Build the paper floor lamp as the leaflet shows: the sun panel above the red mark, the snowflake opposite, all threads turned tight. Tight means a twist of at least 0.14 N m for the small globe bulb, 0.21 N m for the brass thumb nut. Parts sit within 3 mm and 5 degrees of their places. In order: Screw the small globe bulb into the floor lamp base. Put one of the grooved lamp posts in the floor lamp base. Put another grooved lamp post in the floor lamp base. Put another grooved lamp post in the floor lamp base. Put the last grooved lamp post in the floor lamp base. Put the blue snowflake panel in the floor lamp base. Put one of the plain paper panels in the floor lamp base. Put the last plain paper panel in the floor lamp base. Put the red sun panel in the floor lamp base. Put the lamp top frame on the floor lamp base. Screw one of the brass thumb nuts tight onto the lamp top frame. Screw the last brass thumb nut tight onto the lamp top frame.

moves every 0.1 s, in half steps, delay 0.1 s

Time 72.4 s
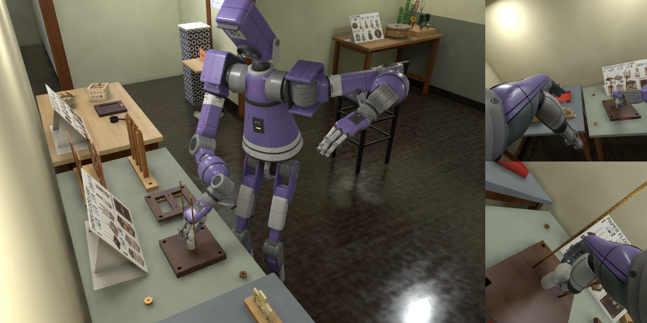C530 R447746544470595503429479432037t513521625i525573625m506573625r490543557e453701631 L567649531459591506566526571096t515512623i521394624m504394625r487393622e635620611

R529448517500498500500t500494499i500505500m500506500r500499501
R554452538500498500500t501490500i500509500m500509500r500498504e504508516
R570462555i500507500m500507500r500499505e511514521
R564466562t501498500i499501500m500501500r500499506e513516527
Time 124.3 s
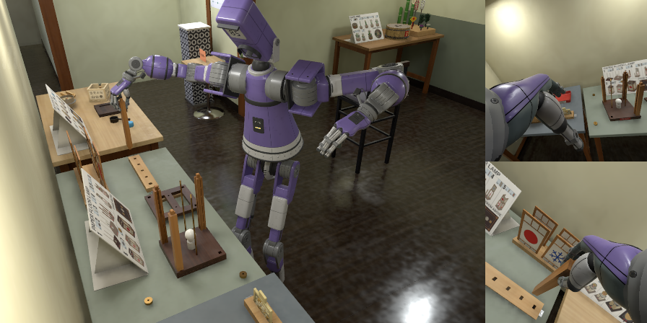C530 R350681702500600501419500441018t515530624i523563625m506563625r490542556e437650731 L567649531459591506566526571096t515512623i521394624m504394625r487393622e635620611

R500416424499482498500
R501416426500482500500e456474475
R501416426500484500500e454476470
R501416426498484501500
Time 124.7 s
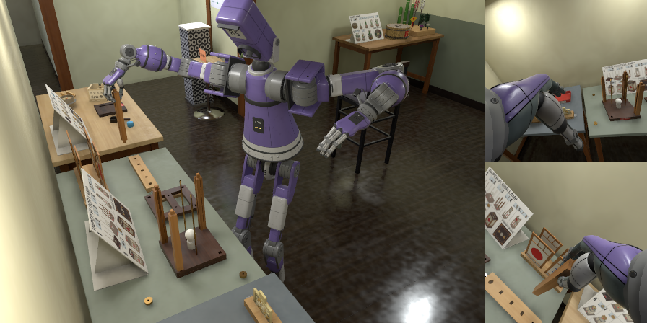C530 R350663686500600501428500431018t515530624i523563625m506563625r490542556e428644726 L567649531459591506566526571096t515512623i521394624m504394625r487393622e635620611

R501416426498482501500
R505418424500482500500
R508422422499484498500
R517426418499486498500
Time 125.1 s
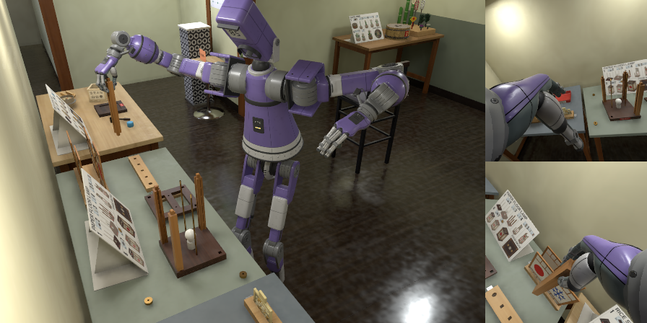C530 R351645669499600500437500422018t515530624i523563625m506563625r490542556e417636717 L567649531459591506566526571096t515512623i521394624m504394625r487393622e635620611

R525434416500488500500
R538442414501488502500
R547450414500490500500
R557460413500492500500
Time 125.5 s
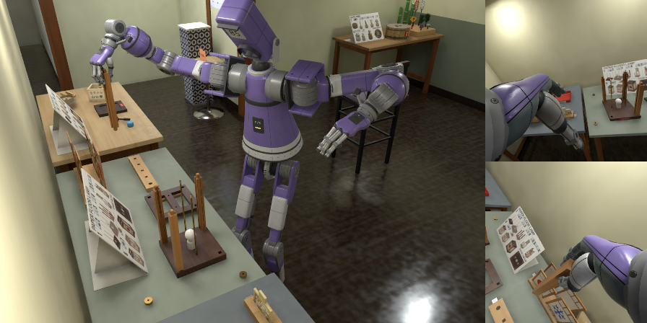C530 R356633653500600500444500417018t515530624i523563625m506563625r490542556e411632709 L567649531459591506566526571096t515512623i521394624m504394625r487393622e635620611

R565472414500494500500
R571482418500496500500
R578490419
R581496420499498498500
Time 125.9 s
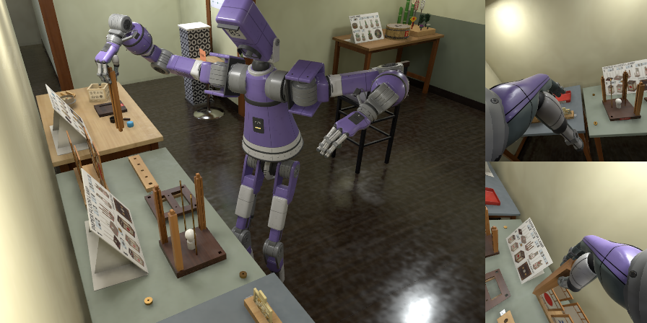C530 R369626635499600500448500415018t515530624i523563625m506563625r490542556e407629702 L567649531459591506566526571096t515512623i521394624m504394625r487393622e635620611

R580498422
R582500423
R579500425e482478455
R579500425e484474450
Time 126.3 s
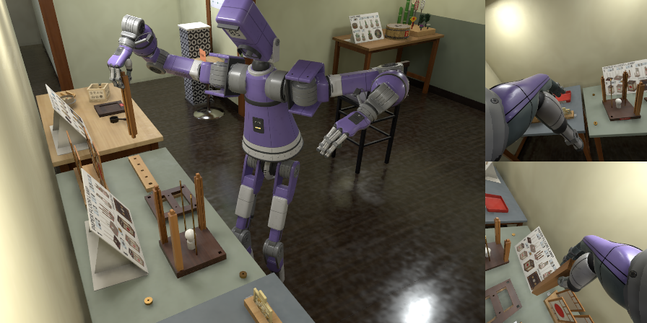C530 R387626618499600500448500414018t515530624i523563625m506563625r490542556e403626695 L567649531459591506566526571096t515512623i521394624m504394625r487393622e635620611

R582498423e485472443
R582500423
R582498423
R582500423
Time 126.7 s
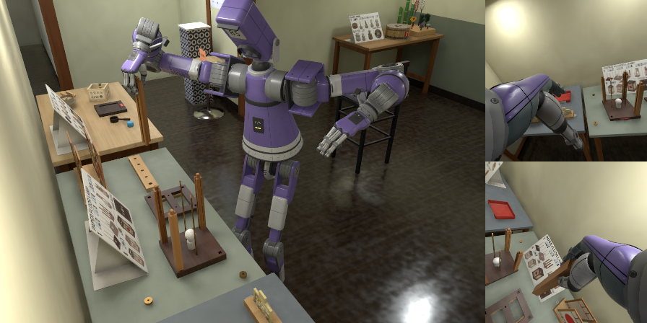C530 R406626599500600500448500414018t515530624i523563625m506563625r490542556e399618677 L567649531459591506566526571096t515512623i521394624m504394625r487393622e635620611

R582500423
R581500424e506468412
R582500421e514464408
R582500421e521466407
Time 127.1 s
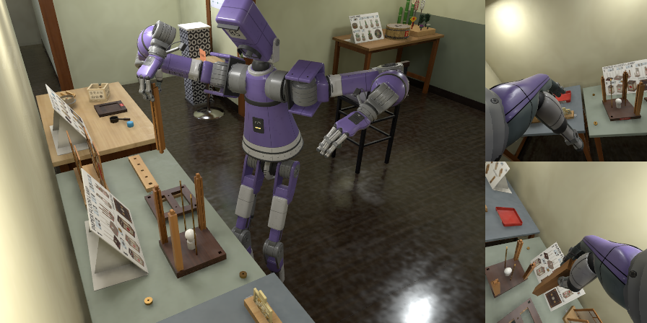C530 R422626584500600500448500414018t515530624i523563625m506563625r490542556e400613662 L567649531459591506566526571096t515512623i521394624m504394625r487393622e635620611

R582500423e529468405
R581500424e535474404
R582500423e542472410
R581506424
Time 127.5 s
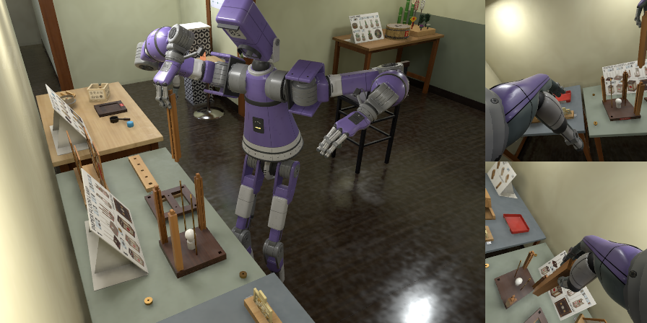C530 R439626567500600500448500414018t515530624i523563625m506563625r490542556e406606641 L567649531459591506566526571096t515512623i521394624m504394625r487393622e635620611

R582508423498502501500
R578522428497504499500
R577538430497506499500
R569558437500512500500
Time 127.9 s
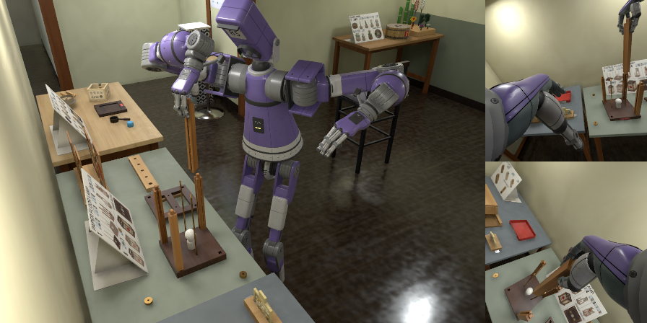C530 R456628551500600500447500415018t515530624i523563625m506563625r490542556e417602622 L568649531459591506566526571096t515512623i521394624m504394625r487393622e635620611

R557572449500516500500e548516443
R544590463498518501500
R531598473498518501500
R521606485497520499500
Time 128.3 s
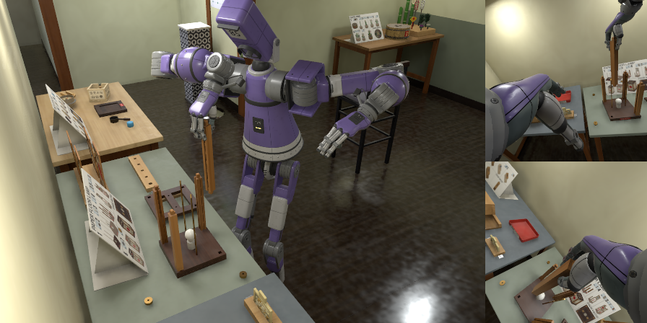C530 R470646539499600500437500423018t515530624i523563625m506563625r490542556e429609606 L568649531459591506566526571096t515512623i521394624m504394625r487393622e635620611

R512610492497522499500
R507608496500522500500e514550475
R507610496500522500500e519550475
R508610498500522500500e522556476
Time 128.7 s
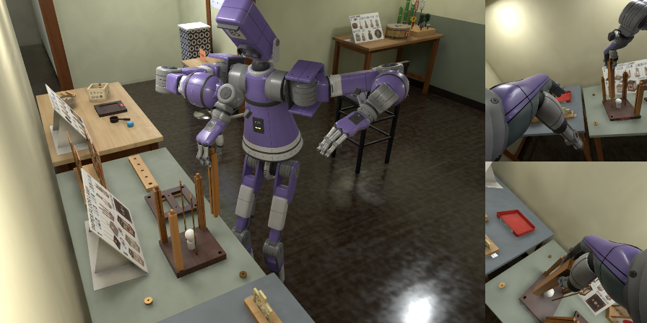C530 R473670537500600500425500434018t515530624i523563625m506563625r490542556e433621600 L567649531459591506566526571096t515512623i521394624m504394625r487393622e635620611

R508610498500522500500e522560478
R507608496500522500500e526562480
R505600497500518500500e526560485
R504580498498512501500e520548490
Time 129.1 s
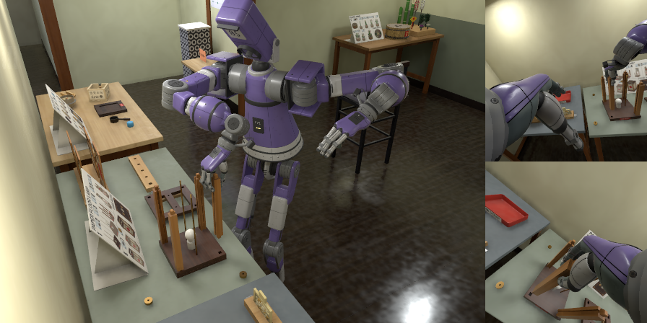C530 R474691536500600500416500446018t515530624i523563625m506563625r490542556e437631596 L567649531459591506566526571096t515512623i521394624m504394625r487393622e635620611

R503562501498508501500e513536494
R501532502
R500508500
hold
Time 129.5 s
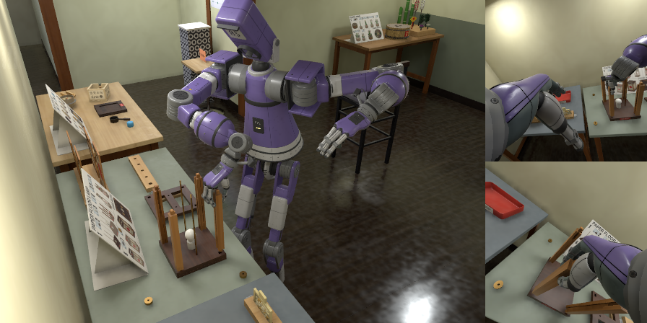C530 R475705536499600499413499451018t515530624i523563625m506563625r490542556e440639595 L567649531459591506566526571096t515512623i521394624m504394625r487393622e635620611

hold
hold
R497504499502500499500
R496508497
